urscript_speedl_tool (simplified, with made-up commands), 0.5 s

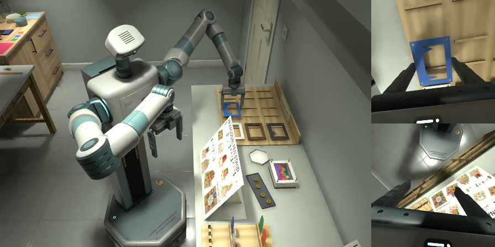R -99 891 862, 0 100 0, 71 0 71, 128. L 258 1167 1444, 0 100 0, 100 0 0, 104. Base. Camera 1227, -2 67 75, 100 3 0

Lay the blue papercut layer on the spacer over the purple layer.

right: speedl(in_tool([-0.001, 0.000, 0.000, 0.00, 0.00, 0.00]), a=5)
right: rq_move(0)
left: speedl(in_tool([-0.217, 0.086, -0.022, 0.00, 0.00, -0.02]), a=5)
left: rq_move(55)
set_base([0.000, 0.000, 0.000])
